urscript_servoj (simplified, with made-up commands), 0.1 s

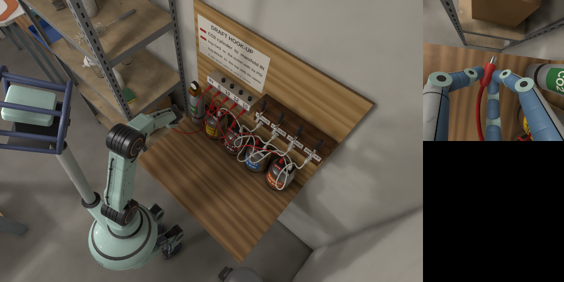R joints -15 13 110 34 37 10, 450 222 199, 16 43 -89, 93 -37 -1, 7, tips 0 -24 145, 5 1 147, -4 2 146. Torso joints 227. Base. Camera 4 -505 1444, 36 33 -87, 68 -74 0
servoj([-0.2645, 0.2186, 1.9163, 0.6008, 0.6421, 0.1830])
rq_move(243)
set_thumb([0.000, -0.024, 0.145])
set_index([0.005, 0.001, 0.147])
set_middle([-0.004, 0.002, 0.146])
set_torso([0.227])
set_base([0.000, 0.000, 0.0000])

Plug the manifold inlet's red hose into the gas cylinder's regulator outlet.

servoj([-0.3075, 0.1714, 1.9262, 0.4784, 0.5453, 0.5356])
rq_move(205)
set_thumb([0.000, 0.002, 0.132])
set_index([-0.029, -0.017, 0.115])
set_middle([0.027, -0.016, 0.116])
set_base([0.000, 0.000, 0.0001])
